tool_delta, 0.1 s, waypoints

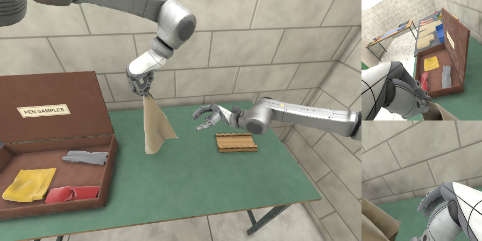R 69 462 479, -83 55 -4, -6 0 100, 49, tips 13 18 134, 25 84 135, 7 83 135, -11 43 71. L -125 300 459, -7 99 13, 90 0 44, 0, tips 17 -43 135, 26 -54 136, 5 -48 134, -11 -46 60. Base. Camera 1511, 0 69 73, 100 0 0

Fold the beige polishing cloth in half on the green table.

R493495521497507502501t500499500i501499501 L496491504503500474500t503477490i497511495m501507496r500500500 B500500500
